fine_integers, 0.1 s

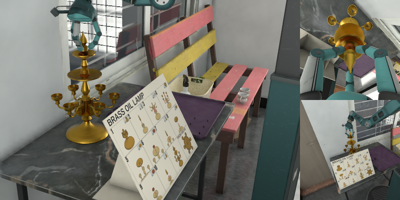R 553 270 351, 2 -1 -100, 30 -96 2, 31, tips 0 -24 150, 21 12 151, -20 12 150. Base. Camera -355 1245 718, 49 -77 -40, -84 -55 3
55270,27019,35070,30923,4668,221,3099,0,-2358,15026,2109,1217,15097,-2032,1173,15044,0,0,0

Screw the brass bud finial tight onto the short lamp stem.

55302,27041,35117,29048,11774,134,3539,0,-2618,15185,2307,1316,15195,-2288,1277,15200,6,0,-3
